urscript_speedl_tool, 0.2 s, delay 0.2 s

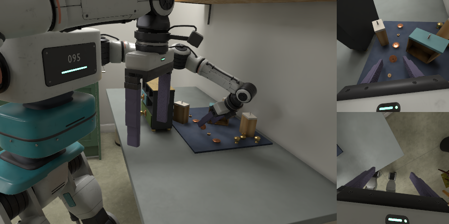R -28 237 517, 0 100 0, -38 0 -92, 128. L 200 447 1062, -40 72 56, 81 0 58, 74. Base. Camera 497, 2 36 93, 100 -6 0

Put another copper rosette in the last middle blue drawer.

speedl(in_tool([0.000, 0.000, 0.000, 0.00, 0.00, 0.00]), a=5) # right
rq_move(0) # right
speedl(in_tool([-0.005, 0.001, 0.010, 0.00, 0.00, 0.00]), a=5) # left
rq_move(165) # left
set_base([0.000, 0.000, 0.00])
